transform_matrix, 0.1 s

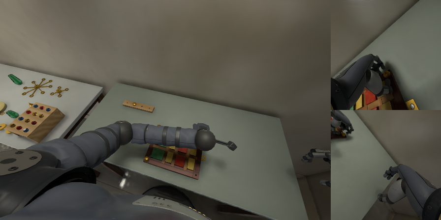R 358 -443 164, 0 0 -100, 94 35 0, 54, tips 15 12 124, 24 81 126, 6 81 126, -10 40 66, -21 39 59. L 442 -76 21, 0 0 -100, -100 1 0, 19, tips 16 -23 107, 17 -71 108, 7 -43 72, -10 -40 63, -22 -40 55. Base. Camera 121 21 634, 58 17 -80, 28 -96 0
right matrix: -0.345 0.939 0.001 0.358 0.939 0.345 0.002 -0.443 0.001 0.002 -1.000 0.164; gripper: 0.054; thumb: 0.015 0.012 0.124; index: 0.024 0.081 0.126; middle: 0.006 0.081 0.126; ring: -0.010 0.040 0.066; little: -0.021 0.039 0.059
left matrix: -0.012 -1.000 0.001 0.442 -1.000 0.012 0.000 -0.076 0.000 -0.001 -1.000 0.021; gripper: 0.019; thumb: 0.016 -0.023 0.107; index: 0.017 -0.071 0.108; middle: 0.007 -0.043 0.072; ring: -0.010 -0.040 0.063; little: -0.022 -0.040 0.055
base: 0.000 0.000 0.000

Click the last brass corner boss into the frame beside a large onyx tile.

right matrix: -0.345 0.939 0.001 0.358 0.939 0.345 0.001 -0.443 0.001 0.002 -1.000 0.164; middle: 0.006 0.082 0.126; little: -0.022 0.039 0.059
left matrix: -0.012 -1.000 0.001 0.442 -1.000 0.012 0.000 -0.076 0.000 -0.001 -1.000 0.032; gripper: 0.020; thumb: 0.016 -0.022 0.107; middle: 0.006 -0.043 0.074; ring: -0.010 -0.040 0.065; little: -0.022 -0.040 0.058
